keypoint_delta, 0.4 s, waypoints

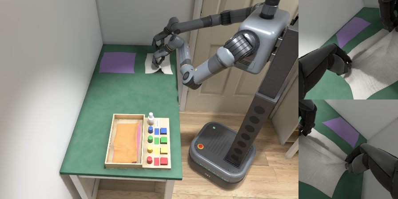R 71 990 1486, 0 100 0, -100 0 1, 0, tips 18 46 120, 25 60 124, 6 61 124, -13 56 121. L 68 998 1307, 1 100 -1, 100 -1 -2, 0, tips 17 -46 121, 25 -59 125, 6 -56 124, -13 -52 121. Base. Camera 1051, 0 72 69, 100 0 0

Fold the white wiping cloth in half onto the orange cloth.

R500494501t503522488i499484494m500490496r500500500 L500490499499501501499501501t504476487i498520492m500509496r500501500 B500500500
